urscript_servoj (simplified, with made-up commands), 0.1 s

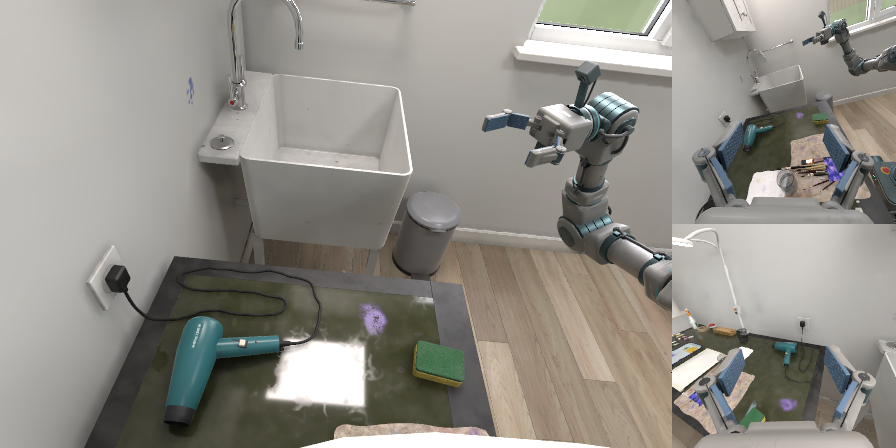R joints 34 61 34 123 -85 68 3, 457 -371 1177, 84 54 -7, 54 -84 -3, 96. L joints 66 57 -6 97 -48 80 -52, 482 281 1169, 22 -97 -14, -93 -16 -33, 96. Torso joints 213. Base. Camera 642 197 1479, 8 -71 -70, -97 -20 9
right: servoj([0.5996, 1.0563, 0.5966, 2.1514, -1.4842, 1.1937, 0.0475])
right: rq_move(0)
left: servoj([1.1475, 0.9929, -0.1105, 1.6944, -0.8446, 1.3961, -0.9095])
left: rq_move(0)
set_torso([0.213])
set_base([0.000, 0.000, 0.0000])

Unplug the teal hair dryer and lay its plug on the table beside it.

right: servoj([0.6020, 1.0584, 0.5900, 2.1491, -1.4858, 1.1905, 0.0475])
left: servoj([1.1506, 0.9911, -0.1132, 1.6895, -0.8461, 1.3978, -0.9111])
set_base([0.002, 0.000, 0.0042])
